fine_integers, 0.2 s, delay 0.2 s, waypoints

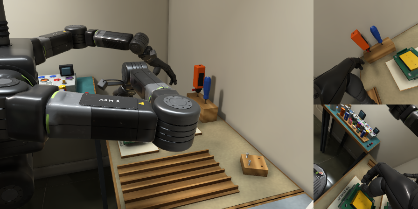R 349 69 113, 2 3 -100, -6 100 3, 2, tips 15 37 124, 21 53 126, 4 55 125, -12 49 122, -28 51 109. L 598 219 142, -1 -1 -100, -100 0 1, 96, tips 15 21 119, 21 -113 120, 3 -99 125, -13 -114 118, -28 -111 97. Base. Camera 113 -714 529, 40 81 -42, 90 -44 0
34864,6939,11263,-911,31241,445,213,1524,3701,12420,2103,5285,12558,408,5544,12529,-1243,4857,12188,-2768,5089,10876,59823,21858,14213,22107,-22190,31,9600,1511,2119,11858,2142,-11271,11992,348,-9870,12525,-1257,-11365,11792,-2821,-11140,9708,0,0,0

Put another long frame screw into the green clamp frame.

34873,6895,10472,-910,31245,443,0,1520,3790,12442,2097,5262,12550,417,5472,12528,-1243,4883,12188,-2760,5086,10876,59832,21821,14216,22091,-22217,49,9600,1515,2164,11861,2139,-11274,11989,356,-9850,12522,-1261,-11381,11787,-2879,-11232,9652,9,45,4
